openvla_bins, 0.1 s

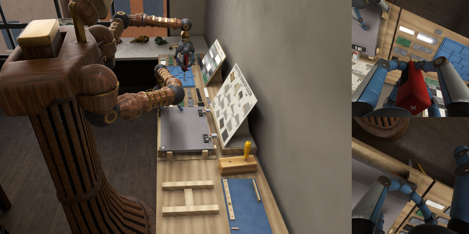R -94 -64 1888, 0 82 57, 25 -56 79, 6, tips 0 -13 162, 136 0 165, -1 12 162, -137 0 164. L 65 -372 1950, 0 81 58, -93 -22 31, 35, tips 0 30 176, 26 -1 176, -1 -25 176, -29 1 176. Base. Camera 1097, -1 -82 -57

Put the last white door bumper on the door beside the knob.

128 128 128 128 128 128 12 128 127 128 128 128 128 128 129 128 128 128 128 128 128 128 128 128 128 27 128 128 128 128 128 128 128 128 128 128 128 128 128 128 128
